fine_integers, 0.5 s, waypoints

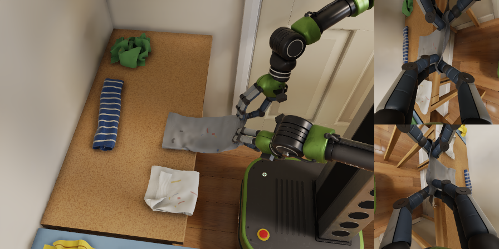R 298 -19 839, 65 52 -56, 65 0 76, 0, tips 0 -13 144, 12 0 145, -12 -1 146. L 300 68 839, 68 -44 -59, -65 0 -76, 0, tips 0 8 147, 12 -4 148, -12 -5 148. Base. Camera 347 622 1697, 10 -56 -82, -99 -14 -3
29837,-1901,83944,15876,20545,13468,0,0,-1259,14389,1151,-35,14513,-1152,-140,14586,29956,6824,83894,-16107,20070,-12481,0,0,757,14670,1151,-419,14816,-1151,-506,14757,0,0,0

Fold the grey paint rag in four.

32107,-1958,85385,16728,20968,13106,88,0,445,13589,1151,-1235,13812,-1152,-1538,13786,32185,6748,85268,-16860,20574,-11915,0,0,-1763,13212,1151,1644,13700,-1152,1388,13772,-17,3,1
